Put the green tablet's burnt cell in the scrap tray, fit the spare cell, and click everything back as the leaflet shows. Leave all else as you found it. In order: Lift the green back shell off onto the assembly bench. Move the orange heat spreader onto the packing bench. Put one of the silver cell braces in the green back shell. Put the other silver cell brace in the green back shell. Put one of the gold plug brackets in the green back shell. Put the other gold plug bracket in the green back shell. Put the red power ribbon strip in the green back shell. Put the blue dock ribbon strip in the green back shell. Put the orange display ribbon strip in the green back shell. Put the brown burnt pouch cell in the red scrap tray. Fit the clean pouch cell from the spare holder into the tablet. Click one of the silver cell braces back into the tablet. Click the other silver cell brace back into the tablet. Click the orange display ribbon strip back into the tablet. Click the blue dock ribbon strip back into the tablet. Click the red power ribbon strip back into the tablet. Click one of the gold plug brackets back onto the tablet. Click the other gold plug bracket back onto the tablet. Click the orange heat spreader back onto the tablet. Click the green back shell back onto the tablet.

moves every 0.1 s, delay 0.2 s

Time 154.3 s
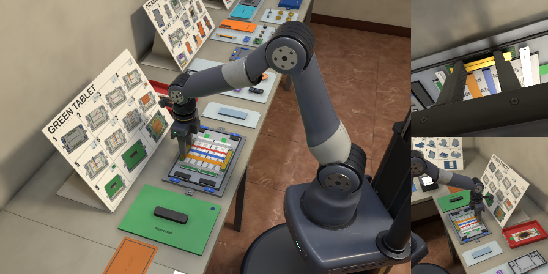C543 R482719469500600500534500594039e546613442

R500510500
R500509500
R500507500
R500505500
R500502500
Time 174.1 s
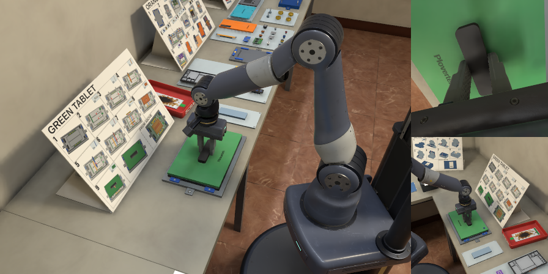C543 R499718464500600500406500534025e558606438

R501512500
hold
hold
R501508500
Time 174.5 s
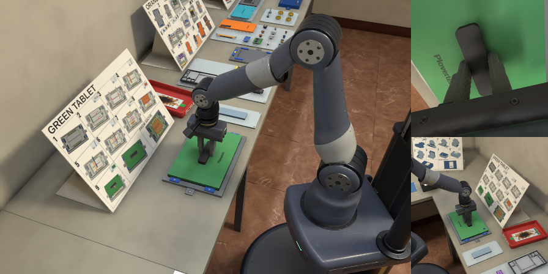C543 R499718464500600500406500534025e558606438

R501505500
R501500500
R501496500
R501495500
hold
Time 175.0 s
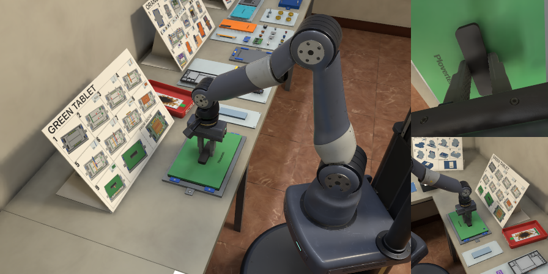C543 R499718464500600500406500534025e559606437

hold
R501495500500500500515
hold
hold
R500499500
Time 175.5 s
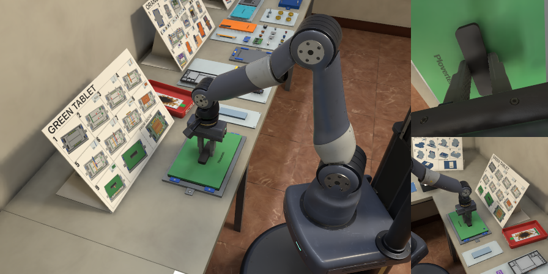C543 R499718464500600500406499534031e559606437

R500495500
R500487500
R500481500500500500540
R500480500500500500540
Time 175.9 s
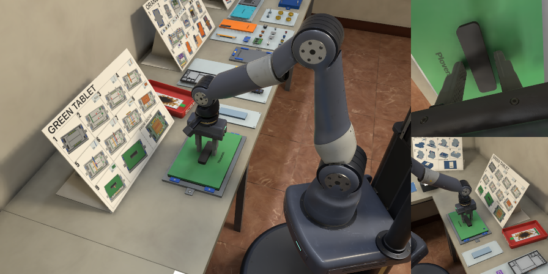C543 R499715464500600500406500534040e561605437

R500476500500500500540
R500467500500500500540
R501462500500500499540
R500462500
